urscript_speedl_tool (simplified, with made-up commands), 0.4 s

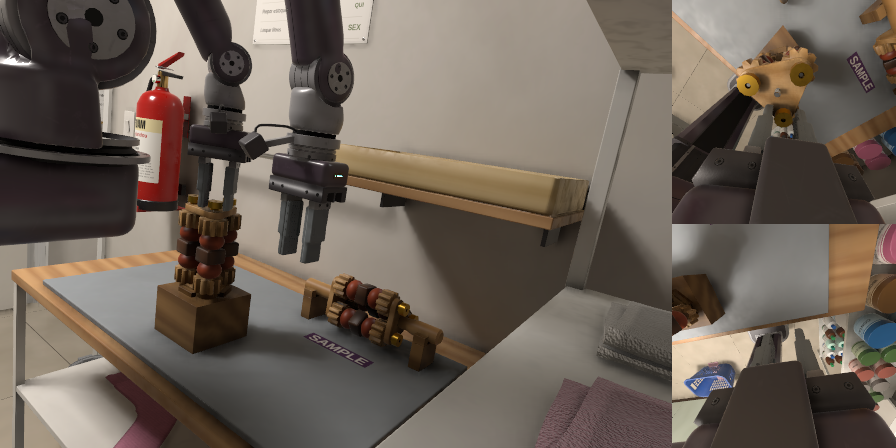R -28 153 587, 0 100 1, 78 0 -63, 31. L -187 134 757, -1 100 0, 100 1 -3, 31. Base. Camera 405, 3 19 98, 99 -14 0

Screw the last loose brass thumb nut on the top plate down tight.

right: speedl(in_tool([0.000, 0.000, 0.000, 0.00, 0.00, 0.00]), a=5)
right: rq_move(171)
left: speedl(in_tool([0.000, 0.001, 0.001, 0.00, 0.01, -2.12]), a=5)
left: rq_move(170)
set_base([0.000, 0.000, 0.000])
